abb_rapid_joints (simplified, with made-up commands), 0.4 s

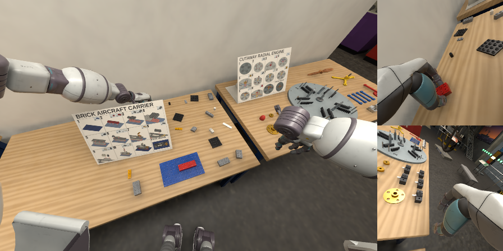R joints 64 69 -73 125 -136 111 -37, 489 -423 146, 0 0 -100, 1 -100 0, 43, tips 21 26 153, 30 89 154, 6 90 154. L joints 106 49 -137 81 76 -8 27, 761 382 23, 0 1 -100, -93 38 0, 30, tips 22 -32 153, 30 -83 155, 6 -82 155. Torso joints 529. Base. Camera 149 9 734, 58 7 -81, 12 -99 0
T_ROB_R: MoveAbsJ [64.2,69.0,-72.5,124.8,-135.5,111.0,-37.1], v10, fine, tool0;
T_ROB_R: g_MoveTo 43.0;
T_ROB_R: Set_thumb [21.4,26.3,153.3];
T_ROB_R: Set_index [29.7,89.5,154.4];
T_ROB_R: Set_middle [5.9,89.9,154.4];
T_ROB_L: MoveAbsJ [105.9,49.2,-136.6,80.8,76.2,-8.3,27.3], v10, fine, tool0;
T_ROB_L: g_MoveTo 29.6;
T_ROB_L: Set_thumb [21.6,-32.4,153.2];
T_ROB_L: Set_index [30.1,-82.6,154.8];
T_ROB_L: Set_middle [5.6,-82.2,154.7];
Set_torso [528.7];
Set_base [0.0,0.0,0.0];

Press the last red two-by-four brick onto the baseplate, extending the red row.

T_ROB_R: MoveAbsJ [64.3,69.0,-72.5,124.9,-135.5,111.1,-37.1], v10, fine, tool0;
T_ROB_R: Set_thumb [21.6,25.9,153.4];
T_ROB_R: Set_index [29.7,89.5,153.8];
T_ROB_R: Set_middle [5.9,89.2,154.5];
T_ROB_L: MoveAbsJ [105.9,49.3,-136.6,80.9,76.0,-8.3,27.4], v10, fine, tool0;
T_ROB_L: g_MoveTo 11.5;
T_ROB_L: Set_thumb [24.0,-56.9,145.4];
T_ROB_L: Set_index [29.1,-67.3,149.8];
T_ROB_L: Set_middle [6.1,-74.4,151.4];
Set_base [0.1,0.0,0.0];
